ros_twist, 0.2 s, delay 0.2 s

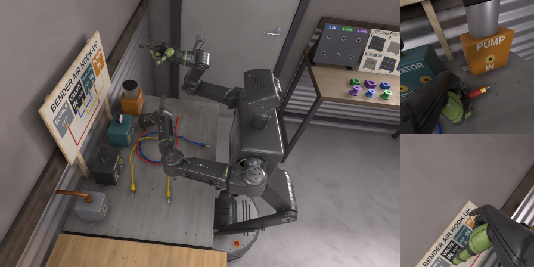R 492 -167 1350, 74 67 5, 66 -74 11, 72, tips 15 -12 123, 15 105 124, 6 44 74, -10 40 66, -22 39 60. L 544 -223 876, 3 -41 -91, -100 -4 -1, 0, tips 18 -36 106, 19 -54 108, 6 -43 72, -10 -40 64, -22 -39 58. Base. Camera 276 686 1911, -2 -64 -76, -99 -7 9

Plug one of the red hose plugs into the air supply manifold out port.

right_twist: {linear: {x: 0.000, y: 0.000, z: 0.000}, angular: {x: 0.00, y: 0.00, z: 0.00}}
right_gripper: {position: 0.071}
right_thumb: {thumb_x: 0.000, thumb_y: 0.000, thumb_z: 0.000}
right_index: {index_x: 0.000, index_y: 0.000, index_z: 0.000}
right_middle: {middle_x: 0.000, middle_y: 0.000, middle_z: 0.000}
right_ring: {ring_x: 0.000, ring_y: 0.000, ring_z: 0.000}
right_little: {little_x: 0.000, little_y: 0.000, little_z: 0.000}
left_twist: {linear: {x: -0.019, y: 0.004, z: 0.084}, angular: {x: -0.02, y: 0.05, z: 0.05}}
left_gripper: {position: 0.000}
left_thumb: {thumb_x: 0.000, thumb_y: 0.000, thumb_z: 0.000}
left_index: {index_x: 0.000, index_y: 0.000, index_z: 0.000}
left_middle: {middle_x: 0.000, middle_y: 0.000, middle_z: -0.008}
left_ring: {ring_x: 0.000, ring_y: 0.000, ring_z: -0.008}
left_little: {little_x: 0.000, little_y: 0.000, little_z: 0.000}
cmd_vel: {linear: {x: 0.000, y: 0.000}, angular: {z: 0.00}}
